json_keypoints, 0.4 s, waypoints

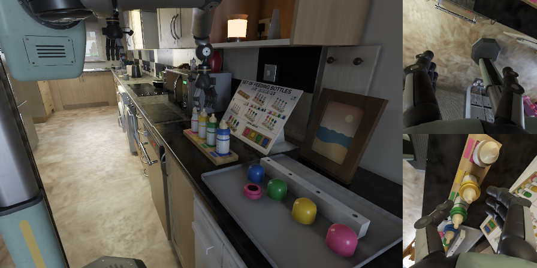R 589 -73 1095, 0 0 -100, 97 23 0, 63, tips 0 -41 145, 23 40 146, 0 40 146, -23 39 146. L 364 320 1300, 0 1 -100, 0 -100 -1, 126, tips 0 76 145, 23 -74 147, 0 -74 147, -23 -74 147. Base. Camera -18 -794 1331, 59 72 -37, 77 -63 0
{"right": {"points": [589.2, -73.0, 1214.5, 548.9, -82.3, 1094.5, 629.4, -62.9, 1094.5], "thumb": [0.0, -40.9, 144.8], "index": [23.0, 39.6, 146.4], "middle": [0.0, 39.6, 146.2], "ring": [-23.0, 39.2, 146.5]}, "left": {"points": [363.8, 319.2, 1419.8, 364.0, 246.9, 1299.3, 364.1, 393.0, 1300.2], "thumb": [0.0, 75.7, 144.9], "index": [23.0, -74.1, 146.5], "middle": [0.0, -74.1, 146.5], "ring": [-23.0, -74.1, 146.5]}, "base": [0.0, 0.0, 0.000]}

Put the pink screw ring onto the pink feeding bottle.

{"right": {"points": [542.7, -212.4, 1239.2, 504.8, -229.9, 1119.5, 578.7, -194.0, 1119.0], "thumb": [0.0, -40.8, 144.5], "index": [23.0, 39.6, 146.5], "middle": [0.0, 39.2, 146.2], "ring": [-23.0, 38.9, 146.5]}, "left": {"points": [363.7, 318.2, 1419.6, 363.8, 245.8, 1299.2, 363.9, 391.9, 1300.0]}}
